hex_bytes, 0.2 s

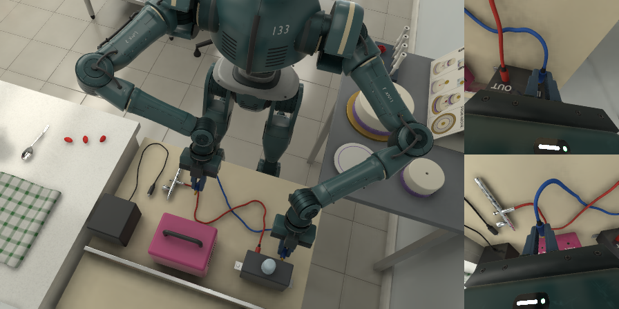R -59 996 436, -10 94 -32, 96 0 -28, 13. L 194 1018 248, -10 94 -32, 96 0 -30, 13. Base. Camera 1071, 4 88 48, 100 -4 0

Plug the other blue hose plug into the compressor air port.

800800800800800800FFF7C67F681A800800800FF0800800800
